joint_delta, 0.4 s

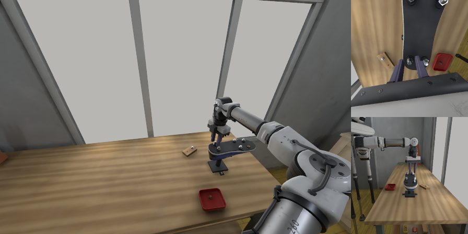R joints 51 106 -91 83 -74 92 82, 807 -80 186, 0 -1 -100, -76 -65 1, 30. Torso joints 610. Base. Camera 258 20 628, 85 20 -49, 23 -97 0

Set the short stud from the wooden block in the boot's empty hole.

R434508523427499543268500 B500500500
